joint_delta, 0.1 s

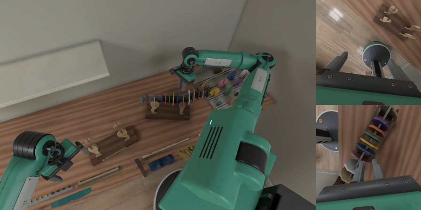R joints 78 85 -68 126 -78 92 -35, 419 -391 248, 2 16 -99, 97 -24 -2, 22. L joints 117 55 -92 115 -67 101 -118, 476 252 381, -1 0 -100, 0 -100 0, 110. Torso joints 638. Base. Camera 122 159 994, 37 -41 -83, -78 -62 -4

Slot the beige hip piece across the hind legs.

R483572501487505498412500 B500500500
